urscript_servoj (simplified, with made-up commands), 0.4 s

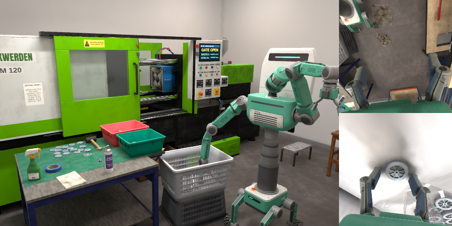R joints 41 33 31 45 -130 -1 144, 268 -547 306, 7 -11 -99, 85 53 0, 62. L joints 153 -10 -64 89 28 -88 -62, 372 538 1225, 0 0 -100, 0 100 0, 116. Torso joints 256. Base. Camera 1837 1152 1548, -56 -79 -23, -82 58 0
right: servoj([0.7188, 0.5787, 0.5445, 0.7796, -2.2713, -0.0230, 2.5154])
right: rq_move(118)
left: servoj([2.6769, -0.1823, -1.1173, 1.5484, 0.4962, -1.5397, -1.0767])
left: rq_move(0)
set_torso([0.256])
set_base([0.000, 0.000, 0.0000])

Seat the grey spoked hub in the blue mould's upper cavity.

right: servoj([0.7733, 0.6423, 0.5781, 0.8860, -2.3105, -0.0541, 2.4711])
